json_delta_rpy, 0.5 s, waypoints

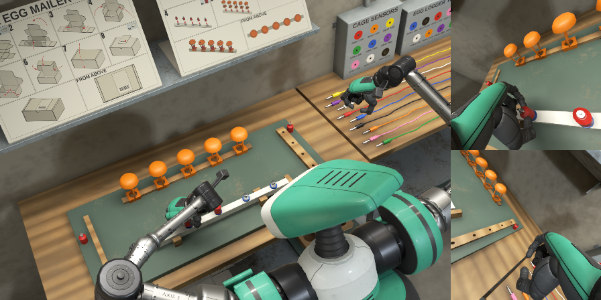R 531 -396 184, 1 1 -100, 90 43 1, 10, tips 17 30 106, 18 65 108, 6 44 74, -10 40 66, -21 39 60. L 502 211 69, 0 1 -100, -85 -52 0, 8, tips 18 -30 107, 19 -62 108, 6 -45 63, -10 -43 56, -22 -42 51. Base. Camera -423 447 1306, 65 -27 -71, -46 -88 -9

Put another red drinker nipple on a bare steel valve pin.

{"right": {"position": {"x": 0.0, "y": -0.1, "z": -0.5}, "rotation": {"roll": -0.1, "pitch": 0.0, "yaw": 0.0}, "thumb": {"thumb_x": 0.0, "thumb_y": -0.1, "thumb_z": 0.1}, "index": {"index_x": 0.5, "index_y": -0.9, "index_z": 0.0}, "middle": {"middle_x": 0.0, "middle_y": 0.1, "middle_z": -0.2}, "ring": {"ring_x": 0.0, "ring_y": -0.1, "ring_z": -0.7}, "little": {"little_x": 0.3, "little_y": -0.1, "little_z": 0.0}}, "left": {"position": {"x": 2.0, "y": 0.8, "z": -2.7}, "rotation": {"roll": 0.1, "pitch": 0.5, "yaw": -61.7}, "grip": 0.00, "thumb": {"thumb_x": 0.0, "thumb_y": -11.0, "thumb_z": -5.0}, "index": {"index_x": 1.8, "index_y": 12.9, "index_z": -6.9}, "middle": {"middle_x": 0.0, "middle_y": 0.0, "middle_z": -0.1}, "ring": {"ring_x": -0.2, "ring_y": 0.2, "ring_z": -0.1}, "little": {"little_x": 0.5, "little_y": 0.4, "little_z": 0.3}}, "base": {"forward": -0.1, "left": 0.0, "turn_left": 0.0}}
